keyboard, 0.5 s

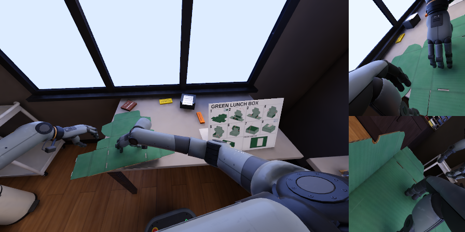R -266 632 349, -8 98 17, -97 -3 -24, 94, tips 16 -10 123, 28 99 126, 6 102 125, -18 103 121. L -460 547 344, 4 100 5, -57 7 -82, 46, tips 17 -16 124, 26 -78 125, 6 -79 124, -15 -79 121. Base. Head -14 46. Camera 1428, 0 72 70, 100 0 0

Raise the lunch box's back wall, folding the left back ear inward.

R> x3 L> a26 f31 w41 i10 e6 l7
